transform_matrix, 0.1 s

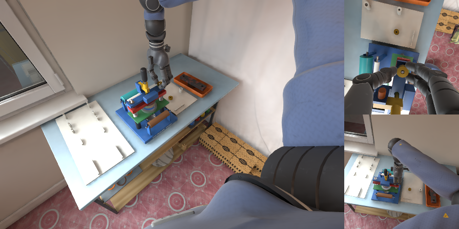R 711 -254 241, 0 0 -100, -90 -43 0, 18, tips 0 -21 176, 15 18 178, -15 20 178. Base. Camera 126 -40 715, 59 -28 -76, -44 -90 0
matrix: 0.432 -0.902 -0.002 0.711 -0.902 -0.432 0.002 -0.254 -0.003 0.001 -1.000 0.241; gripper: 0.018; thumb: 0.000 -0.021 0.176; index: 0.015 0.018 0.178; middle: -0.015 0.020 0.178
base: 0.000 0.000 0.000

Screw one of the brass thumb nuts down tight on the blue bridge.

matrix: 0.343 -0.939 -0.003 0.711 -0.939 -0.343 0.003 -0.254 -0.004 0.001 -1.000 0.242; gripper: 0.002; thumb: 0.000 0.003 0.166; index: 0.015 0.000 0.171; middle: -0.015 0.000 0.171
